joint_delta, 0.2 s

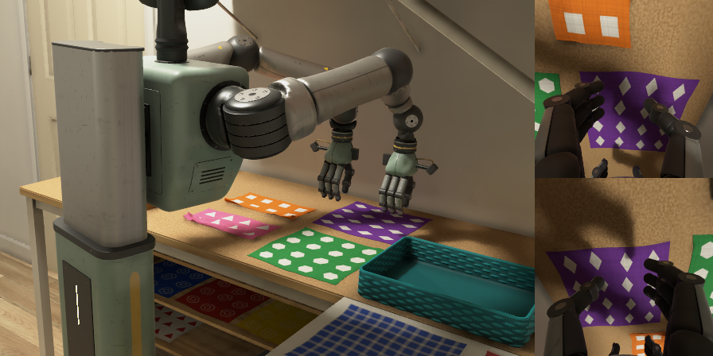R joints 106 9 -129 58 -67 33 -49, 674 -153 858, -1 0 -100, -99 -15 1, 57, tips 0 -38 145, 23 37 146, 0 37 147, -23 37 146. L joints 105 -1 -123 60 -68 30 -20, 640 32 858, -1 1 -100, 99 15 -1, 57, tips 0 39 145, 23 -36 146, 0 -36 147, -23 -37 146. Torso joints 647. Base. Camera -649 -1022 1373, 66 69 -28, 73 -69 3

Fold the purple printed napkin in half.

R454448462389518538468501t500500500i500500500m500500500r500500500 L459454454389514538458501t500500500i500500500m500499500r500500500 B500500500
